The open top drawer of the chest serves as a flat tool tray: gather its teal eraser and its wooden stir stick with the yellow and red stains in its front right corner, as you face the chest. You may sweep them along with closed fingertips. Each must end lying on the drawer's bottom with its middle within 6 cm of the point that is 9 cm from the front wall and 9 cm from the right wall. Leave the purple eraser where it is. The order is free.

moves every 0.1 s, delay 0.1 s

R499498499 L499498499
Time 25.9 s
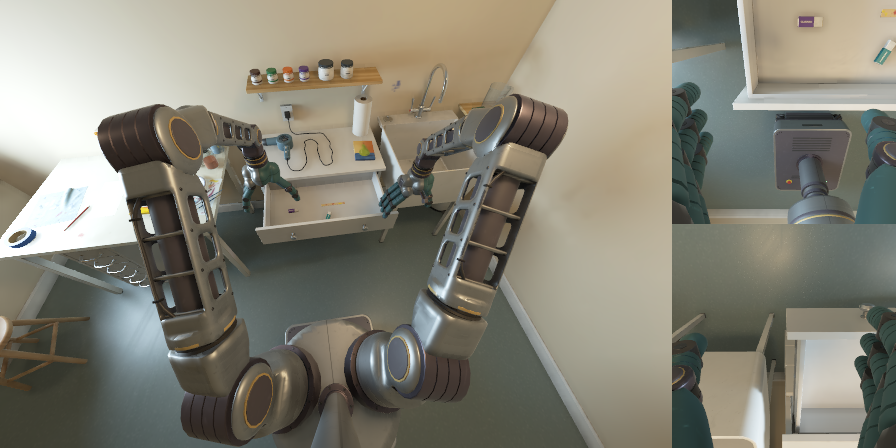C557 R585727426499600501401500486202t500381732i537616735m500616735r463616735e580564342 L419711423499600500599501514202t500620732i537383734m500383734r463383734e420561329

Rt500512505i500494503m500494503r500494503
Rt500550516i500470511m500470511r500470511
Rt500602513i500436516m500436516r500436516
Rt500640489i500418511m500418511r500418511 L500499499
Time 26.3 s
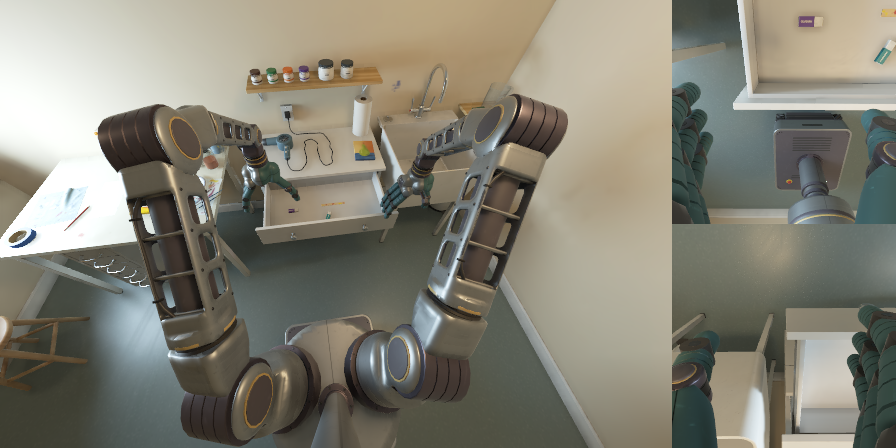C557 R585727426499600500401499486161t500408743i537598742m500598742r463598742e580564342 L418711423499600499599501514202t500620732i537383734m500383734r463383734e420561329

Rt500636461i500430503m500430503r500430503
Rt500590460i500461498m500461498r500461498
Ri500481498r500481498
Rt500532478m500476498
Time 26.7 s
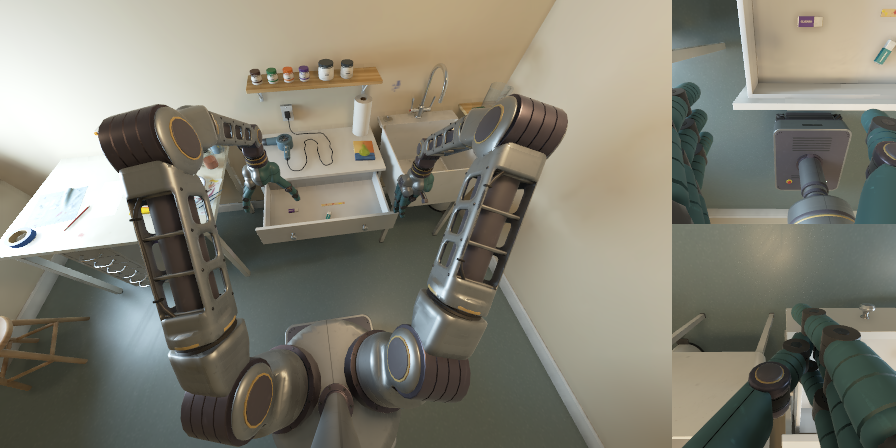C557 R585727426499600500401499486000t500528732i537520750m500547752r463520750e579564342 L419711423499600499599501514202t500620732i537383734m500383734r463383734e420561329

Rt500530478m500473498
R493497500500501500500t500526480m500473499
R482496503500502500500t500526478m500471498
R467496508500503501500t500528476m500471498
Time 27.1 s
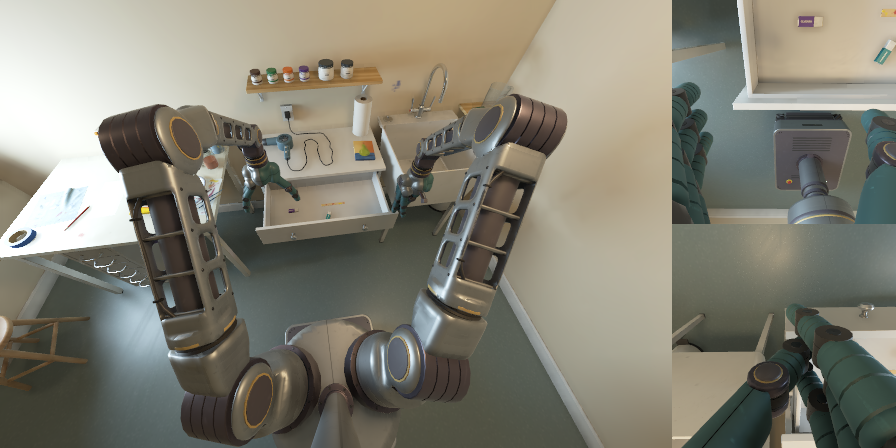C557 R583727426499600500401499487000t500531730i537515749m500553753r463515749e579564342 L419711423499600499599501514202t500620732i537383734m500383734r463383734e420561329

R456498512500504501500t500528476m500473499
R450501515500504501500t500527476
R447504516500505501500t500528474m500474499
R446507516500505502500t500531471m500482499
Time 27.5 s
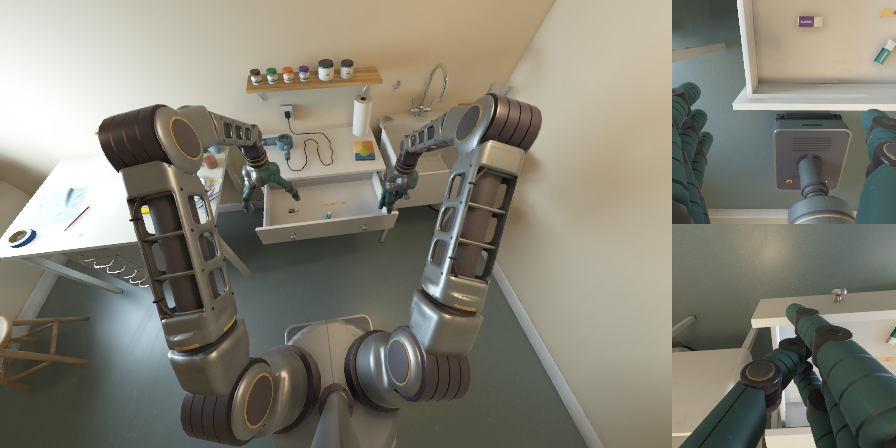C557 R566727432497600500400497493000t500529729i537515749m500552753r463515749e572565345 L419711423499600500599501514202t500620732i537383734m500383734r463383734e421561329

R445509517500505502500t500528474m500484499 L499498498
R446511516501505502500t500527474
R447513516501505502500t500523478m500478500
R448515516501505502500t500523478e469522518
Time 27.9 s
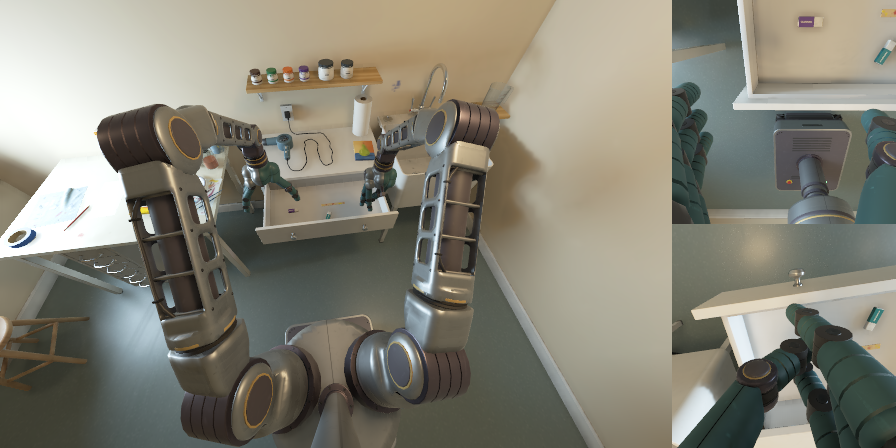C557 R543732439495600500400495501000t500535724i537515749m500555752r463515749e560572353 L419711423499600500599501514202t500620732i537383734m500383734r463383734e421561329

R448517515501505503500t500521480e469524517
R448518515502506502500t500522480m500478499e470525516
R449520513502506502500t500523480m500474499e472527515
R449521512502505502500t500522481m500479500e471528514
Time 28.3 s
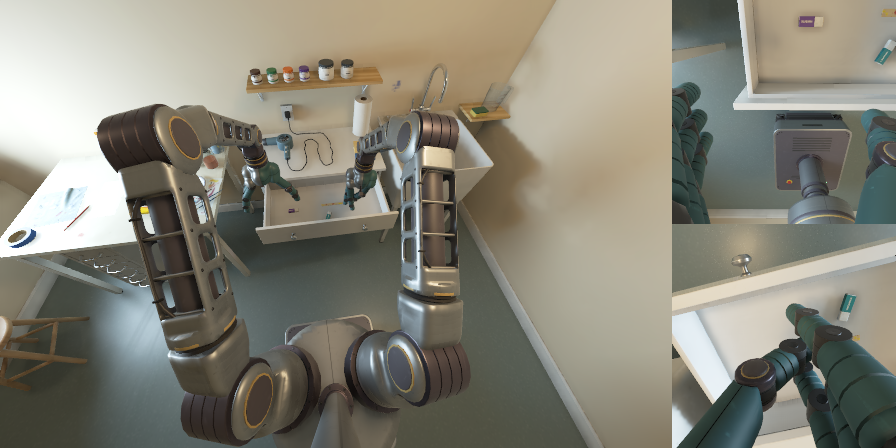C557 R521740446493600500401493509000t500534724i537515749m500555753r463515749e548581359 L419711423499600500599501514202t500620732i537383734m500383734r463383734e421561329

R451524511502505503500t500522482e471530513
R451527509502505503500t500523481m500479499e472532512
R453529507502505503500t500522483m500479499
R456530503502505502500m500479498
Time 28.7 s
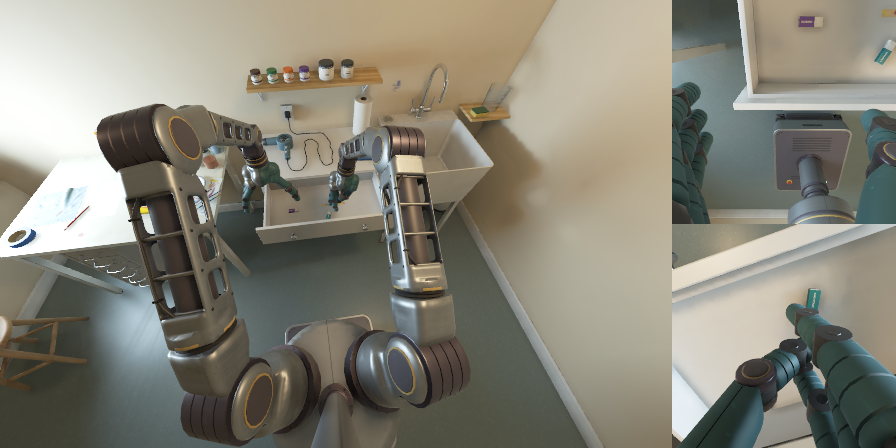C557 R500751450490599500402490517000t500534724i537515749m500555752r463515749e535592364 L419711423499600500599501514202t500620732i537383734m500383734r463383734e421561329

R463530499503505502500t500522482m500479498
R472527495503504502500t500519484m500477498
R482521494502502502500t500518484m500476499
R491512496502501502500t500516486m500476499
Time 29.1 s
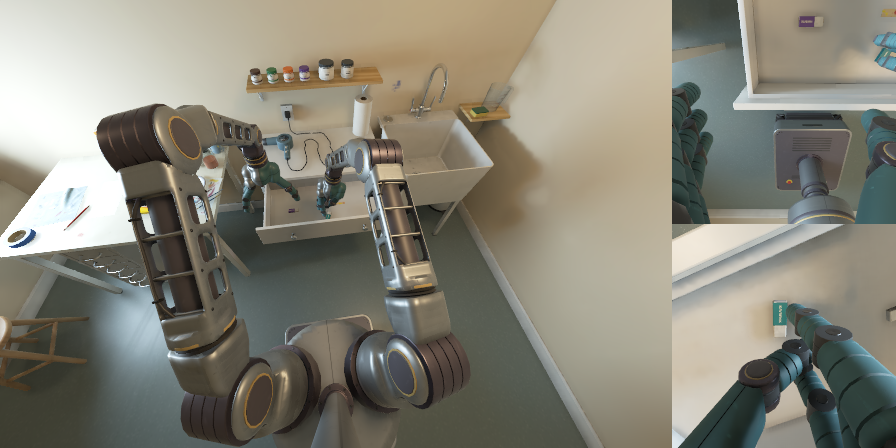C557 R486763450488599502403488523000t500537723i537515749m500555751r463515749e525602367 L419711423499600500599501514202t500620732i537383734m500383734r463383734e421561329

R498504498t500519483
R501499499t500516485m500476500
R502498498500500501500t500517484
R501498499t500519483
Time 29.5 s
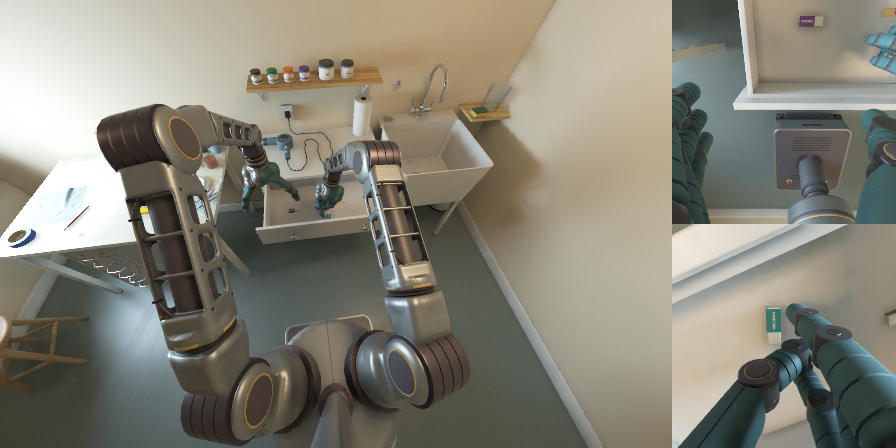C557 R484766450487599504404487523000t500536723i537515749m500556752r463515749e524604367 L419711423499600499599501514202t500620732i537383734m500383734r463383734e421561329

R500499499500501501500t500524479m500478499
R499501499500502501500t500518485m500479499
R499504498500503501500t500521483m500477498
R499504498500504501500t500516487
